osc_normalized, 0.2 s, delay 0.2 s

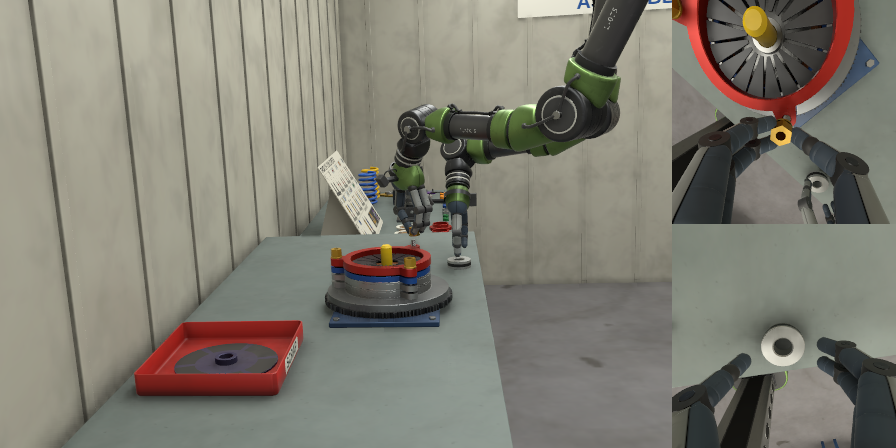R 426 -300 53, 0 0 -100, -7 -100 0, 72, tips 0 -45 145, 12 44 146, -12 44 146. L 527 -96 148, -9 11 -99, 64 -76 -14, 11, tips 0 14 144, 12 -17 146, -12 -13 145. Base. Camera 437 1609 519, 15 -97 -20, -99 -14 -6

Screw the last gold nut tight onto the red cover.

[0.000, 0.000, 0.000, 0.000, 0.000, 0.000, -0.15, 0.000, 0.000, 0.000, 0.000, 0.000, 0.000, 0.000, 0.000, 0.000, -0.003, 0.005, 0.000, 0.000, 0.000, 0.000, 1.00, 0.000, 0.000, 0.000, 0.000, 0.000, 0.000, 0.000, 0.000, 0.000, 0.000, 0.000, 0.000]
